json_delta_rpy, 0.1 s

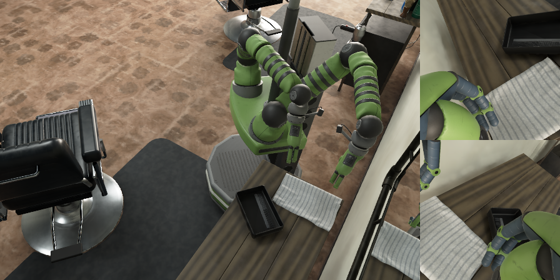R 59 468 1003, -15 -13 -98, 46 87 -18, 51, tips 15 8 146, 23 73 144, 6 74 144. L -79 602 1003, -24 -24 -94, -66 -67 34, 50, tips 15 -8 146, 23 -73 144, 6 -73 144. Camera 567 1235 2048, -14 -64 -75, -98 19 2

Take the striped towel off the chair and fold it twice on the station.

{"done": true}
